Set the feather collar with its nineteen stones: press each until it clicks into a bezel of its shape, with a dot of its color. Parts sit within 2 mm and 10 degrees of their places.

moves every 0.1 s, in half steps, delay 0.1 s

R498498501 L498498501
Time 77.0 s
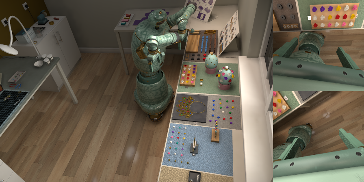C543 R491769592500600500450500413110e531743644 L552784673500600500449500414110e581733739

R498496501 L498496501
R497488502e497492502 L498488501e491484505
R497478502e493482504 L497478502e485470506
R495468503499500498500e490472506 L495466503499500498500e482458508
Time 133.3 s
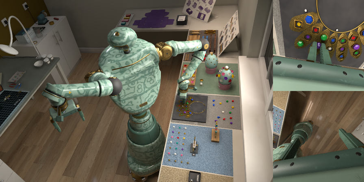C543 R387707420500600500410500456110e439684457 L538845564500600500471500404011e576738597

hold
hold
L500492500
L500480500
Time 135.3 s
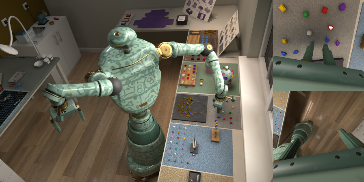C543 R387707420500600500410500456110e439684457 L596839528502600498444499417025e580740582

L567516460501510497500
L545518474500508496500
L525514487
L510506497
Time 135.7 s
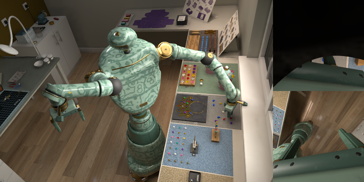C543 R387707420500600500410500456110e439684457 L614843517502600498436499423025e579748570

L503502501
hold
hold
L498508501500502500500
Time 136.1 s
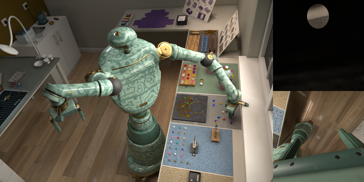C543 R387707420500600500410500456110e439684457 L615844516503600497436500424025e578749568

L498518501
L500520500500502500500
L501514502
L498508501
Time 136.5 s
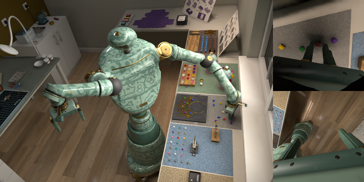C543 R387707420500600500410500456110e439684457 L615846516503600497435500424025e578751567

L498504501500500500475
hold
L501500502
hold
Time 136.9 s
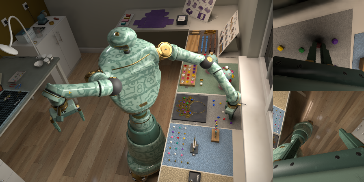C543 R387707420500600500410500456110e439684457 L615848516503600497434500424013e577752566

L500498500
L500488500
L498476501
L485472506500498500500
L467474510500494500500
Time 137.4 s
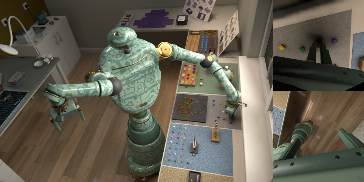C543 R387707420500600500410500456110e439684457 L615846517503600497435500424013e578751567

L438474521500488500500
L413474530501484502500
L394476537501482502500
L386478539501482502500
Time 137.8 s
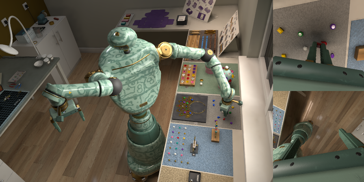C543 R387707420500600500410500456110e439684457 L604840520504600498440500420013e580744577

L383480539499480503500
L383484539499480503500
L385488538501480502500
L385490538500480500500
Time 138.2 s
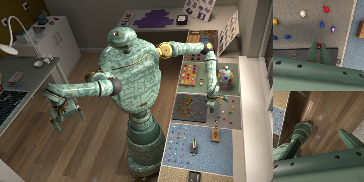C543 R387707420500600500410500456110e439684457 L580836528504600498452500412013e580737587

L386494539500480500500
L388498538501480502500
L398504535501480502500
L412506529500484500500
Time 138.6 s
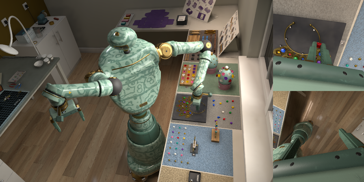C543 R387707420500600500410500456110e439684457 L557835536504600499465500406013e579737590

L438510521500488500500
L459512513
L481508507499496503500
hold
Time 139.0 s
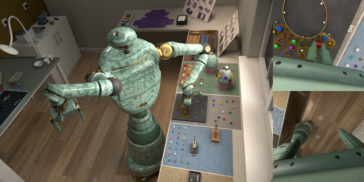C543 R387707420500600500410500456110e439684457 L543837540504600499473500404013e578743589

L500500500500500500500
L500500500
hold
L500502500
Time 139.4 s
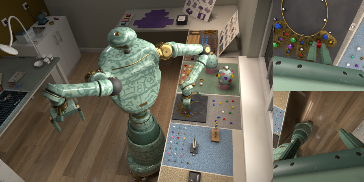C543 R387707420500600500410500456110e439684457 L542838541503600499473500404013e578743589

L500514500
L498524501
L498526501
L500522500
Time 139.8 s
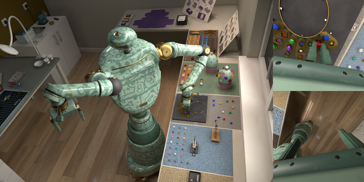C543 R387707420500600500410500456110e439684457 L542841541503600499473500404013e577745589

L501520502
L498516501
L500514500
L500516500e499506491
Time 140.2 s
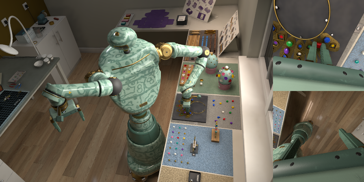C543 R387707420500600500410500456110e439684457 L542844541504600499473500404013e576747588

hold
hold
L500506500
L498498501
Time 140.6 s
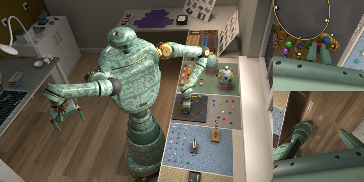C543 R387707420500600500410500456110e439684457 L542845541504600499473500404013e577747587

L498496501
hold
hold
L500496500500500500510
L500496500500500500504
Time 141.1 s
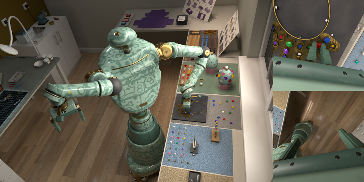C543 R387707420500600500410500456110e439684457 L542845541504600499473500404013e577747587

L500496500
L498488501
L502476499
L515472494
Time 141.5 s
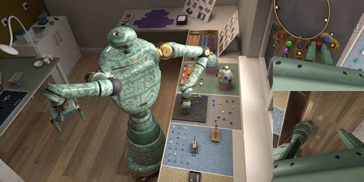C543 R387707420500600500410500456110e439684457 L542843541504600499473500404017e577746587

L529476483500500500509
L557482466501502502500
L581488452
L598492442501502502500
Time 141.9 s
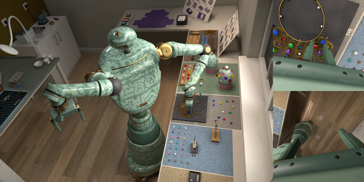C543 R387707420500600500410500456110e439684457 L548838537503600499473500404026e578742588

L603498439501502502500
L605504438499504503500
L603510439
L595516444501502502500
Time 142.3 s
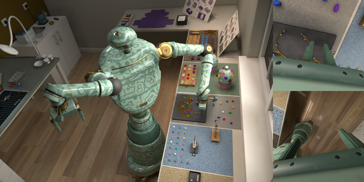C543 R387707420500600500410500456110e439684457 L569838525501600500471500404026e580741583

L583520451500502500500
L559524465500502500500
L536524479
L515514491499502498500
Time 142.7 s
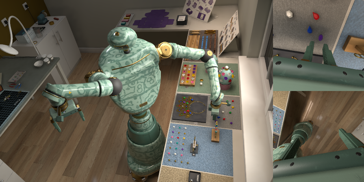C543 R387707420500600500410500456110e439684457 L586842515500600500470500405026e579747575

hold
hold
hold
L501510502500500500497
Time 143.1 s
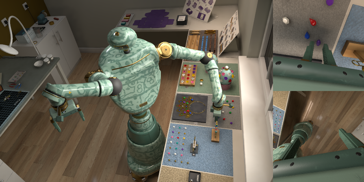C543 R387707420500600500410500456110e439684457 L588844513500600500469500405026e579748573

L501518502
L498518501
L498514501
L498510501
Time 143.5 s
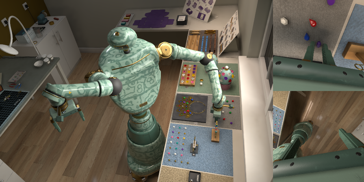C543 R387707420500600500410500456110e439684457 L588847514500600500469500405023e578750573

L500504500500500500478
L500500500
L500500500
hold
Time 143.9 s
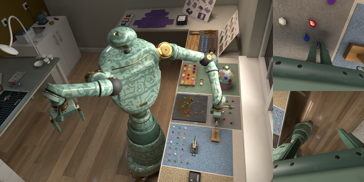C543 R387707420500600500410500456110e439684457 L588848513500600500469500405012e578751572

L500498500
L500488500
L497476502
L487470510
L472472519
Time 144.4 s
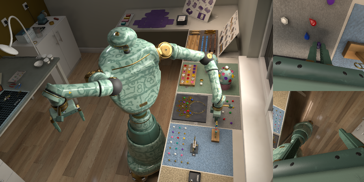C543 R387707420500600500410500456110e439684457 L588845514500600500469500405011e578749573

L446472534
L422472549500498500500
L406474558
L399476562501498502500
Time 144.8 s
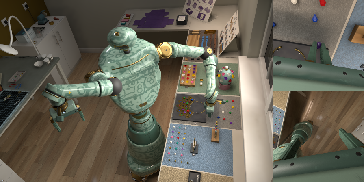C543 R387707420500600500410500456110e439684457 L575839521501600499470499405011e579744580

L398480563501498502500
L398484563501496502500
L398490563
L401494561
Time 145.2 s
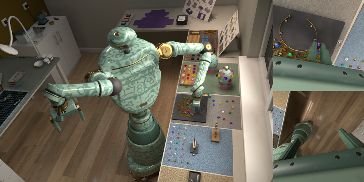C543 R387707420500600500410500456110e439684457 L557836533501600499472500404011e579739588

L410500556500498500500
L421506547e494520501
L443512534501498502500
L466514520
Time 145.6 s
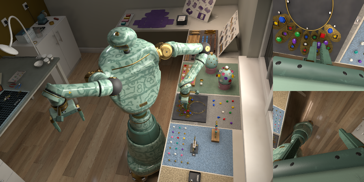C543 R387707420500600500410500456110e439684457 L536836545500600499473500404011e578741590

L484510512
hold
hold
L498498501
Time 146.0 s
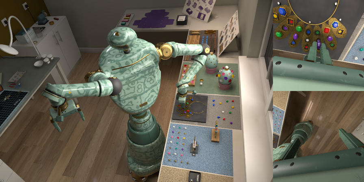C543 R387707420500600500410500456110e439684457 L533838547500600500473500404011e577744590

hold
L500502500500502500500
L500514500500514500500
L500524500499524498500
L498526501499520498500
L500522500
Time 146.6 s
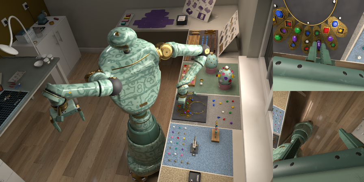C543 R387707420500600500410500456110e439684457 L533840547500600500465500406011e577745590

L500518500
L500516500
L500516500
L500518500
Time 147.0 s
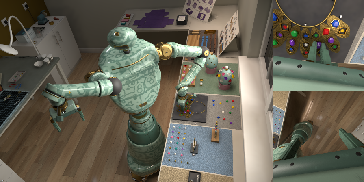C543 R387707420500600500410500456110e439684457 L533844547501600500461500408012e576748589

hold
hold
L500502500
L500496500
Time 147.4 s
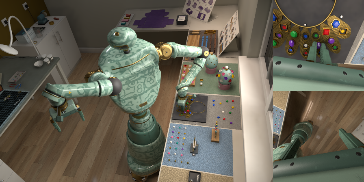C543 R387707420500600500410500456110e439684457 L533845547501600500461500408012e576748589

L500494500
hold
hold
hold
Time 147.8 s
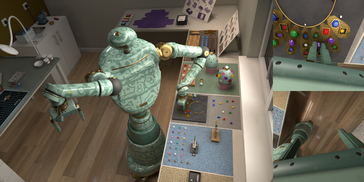C543 R387707420500600500410500456110e439684457 L533844547501600500461500408012e576748589

L500496500
hold
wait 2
L501490502
L501480502
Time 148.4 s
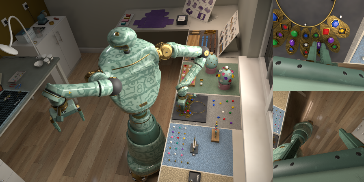C543 R387707420500600500410500456110e439684457 L533844547501600500461500408012e576748589

L500470500
L497468499
L498478501
hold
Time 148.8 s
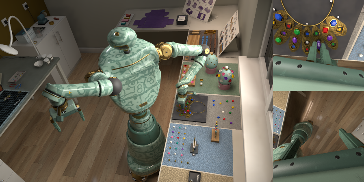C543 R387707420500600500410500456110e439684457 L533839547501600499462500408012e577744590

hold
hold
L500514500
L500528500
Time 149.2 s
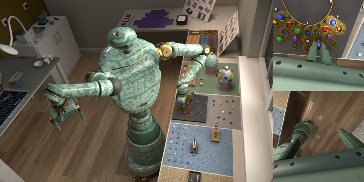C543 R387707420500600500410500456110e439684457 L533838547501600500462500408012e577744590

L500532500
L500524500
L500516500501500502500
L498512501
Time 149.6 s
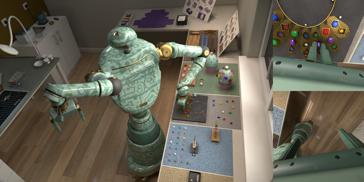C543 R387707420500600500410500456110e439684457 L533844547500600500461500408012e576747589

hold
L500504500499500498510
L500504500500500500504
hold
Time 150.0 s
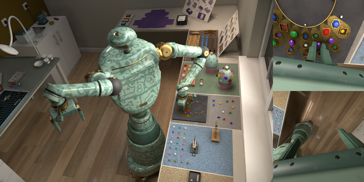C543 R387707420500600500410500456110e439684457 L533845547500600500462500408021e576748589

hold
L500496500
L500486500
L500476500
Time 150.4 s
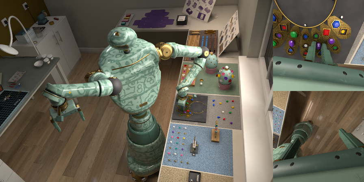C543 R387707420500600500410500456110e439684457 L533845547500600500462500408017e576748589

L498466501
L498462501
L501472502
hold
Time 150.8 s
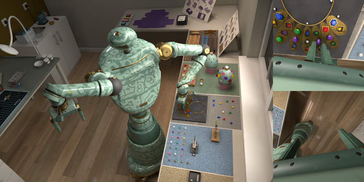C543 R387707420500600500410500456110e439684457 L533838547500600500461500408016e577745590

hold
hold
L499508498499500498485
L499514498
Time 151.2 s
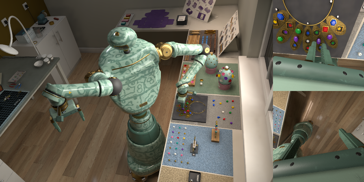C543 R387707420500600500410500456110e439684457 L533838547500600500462500408013e577744590

L498520501
L500522500
L500522500
L501520502
